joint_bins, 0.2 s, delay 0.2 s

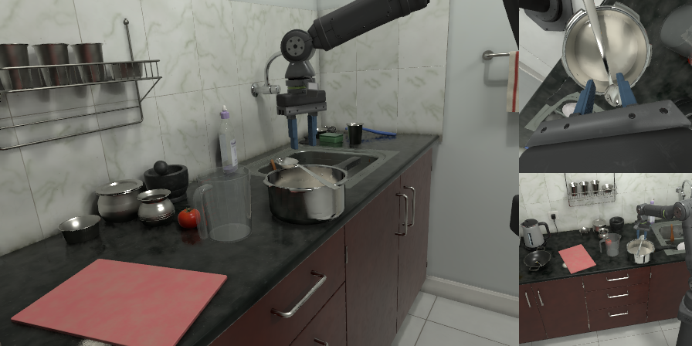R joints 25 35 75 0 70 -131, 546 -247 337, 0 0 -100, 96 28 0, 40. Camera 769 630 528, -12 -95 -28, -99 15 -8

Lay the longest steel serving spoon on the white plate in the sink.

128 132 130 128 122 126 93
